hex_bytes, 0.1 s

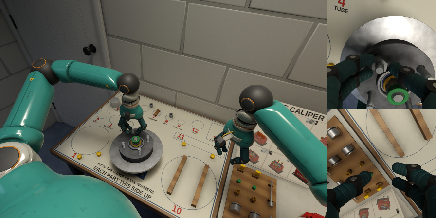R 233 498 333, 0 100 0, -53 0 85, 28, tips 0 -23 145, 12 22 146, -12 22 146. L -99 576 493, 0 100 0, 97 0 -24, 20, tips 0 19 145, 12 -17 146, -12 -20 147. Base. Camera 710, 3 67 74, 100 -5 0

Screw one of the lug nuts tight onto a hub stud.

800800800800800800C68800800800800800800800800800807800803800802524E198007E980180081B801800822800800800800
